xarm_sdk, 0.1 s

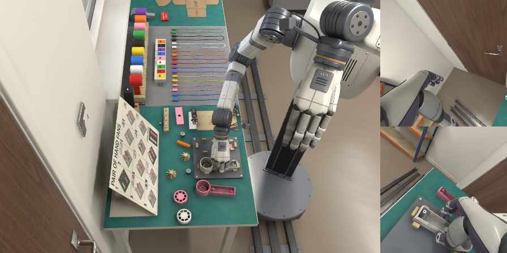R 338 -263 40, 0 -1 -100, 91 42 0, 32, tips 14 21 124, 24 68 125, 7 68 125, -10 43 56, -22 42 50. L 597 -68 758, 0 0 -100, -100 0 0, 96, tips 15 12 123, 21 -106 124, 4 -106 125, -13 -107 122, -28 -104 102. Base. Camera 1110 -102 1342, -55 -23 -80, -41 91 2
right.set_servo_cartesian([337.8, -262.8, 40.2, -180.0, 0.5, 114.9])
right.set_gripper_position(280)
right.move_thumb(14.5, 21.3, 124.1)
right.move_index(23.8, 67.6, 125.1)
right.move_middle(6.8, 68.3, 124.7)
right.move_ring(-10.1, 43.1, 55.8)
right.move_little(-22.1, 41.8, 50.4)
left.set_servo_cartesian([597.2, -68.0, 757.6, -180.0, 0.0, -90.0])
left.set_gripper_position(850)
left.move_thumb(15.0, 12.0, 123.1)
left.move_index(21.1, -105.7, 124.2)
left.move_middle(4.0, -106.2, 125.3)
left.move_ring(-12.6, -106.9, 121.5)
left.move_little(-28.2, -104.4, 102.2)
base.move(0.0, 0.0, 0.0)

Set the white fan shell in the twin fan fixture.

right.set_servo_cartesian([337.8, -263.0, 39.7, -179.9, 0.5, 114.9])
right.set_gripper_position(347)
right.move_thumb(14.5, 16.3, 124.1)
right.move_index(23.8, 72.6, 125.1)
right.move_middle(6.8, 73.3, 124.7)
right.move_ring(-10.2, 43.3, 55.7)
right.move_little(-21.7, 41.9, 50.3)
left.set_servo_cartesian([597.3, -68.1, 757.6, -180.0, 0.0, -90.0])
base.move(-0.1, -0.1, 0.0)
